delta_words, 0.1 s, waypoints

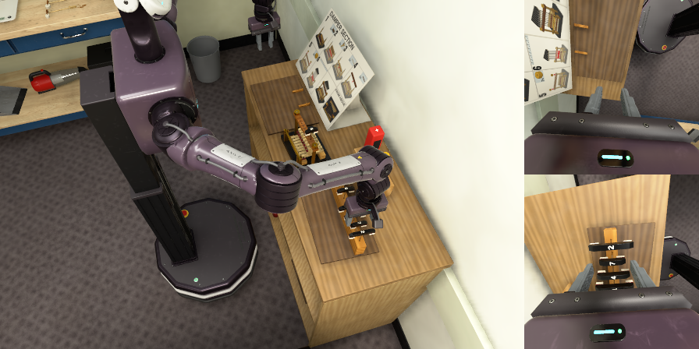R 256 1079 538, 0 100 0, -98 0 -20, 68. L -30 969 1238, 0 100 0, -95 0 -32, 33. Base. Camera 1229, -4 83 55, 100 4 0

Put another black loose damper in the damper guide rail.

R down 13 near 3 tipaway 0 L right 0 cw 1 B499500500
